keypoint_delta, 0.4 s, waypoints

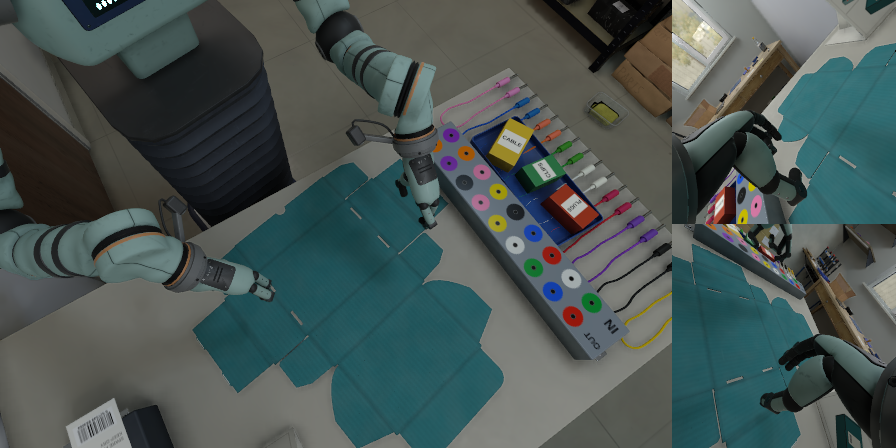R -146 581 108, -1 100 0, 97 1 -26, 46, tips 13 11 105, 18 69 105, 3 70 105. L 127 571 235, 1 100 -7, -45 7 89, 29, tips 13 -10 92, 13 -67 91, 5 -37 62. Base. Camera 697, 0 94 34, 100 0 0

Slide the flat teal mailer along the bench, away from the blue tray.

R575499535503499481499499520t499500500i500499500m500498501 L504505507505501489490499493t500499498i500499501m500501500
